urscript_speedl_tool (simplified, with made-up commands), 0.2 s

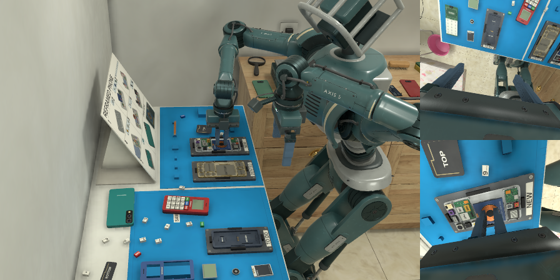R 69 1002 1430, 0 100 0, 100 0 8, 16. L 199 713 1001, 0 100 0, -8 0 100, 110. Base. Camera 1032, 2 57 82, 100 -3 0

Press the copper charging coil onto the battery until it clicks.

right: speedl(in_tool([0.000, 0.000, -0.056, 0.00, 0.00, 0.00]), a=5)
right: rq_move(218)
left: speedl(in_tool([0.000, 0.000, 0.000, 0.00, 0.00, 0.00]), a=5)
left: rq_move(0)
set_base([0.000, 0.000, 0.00])
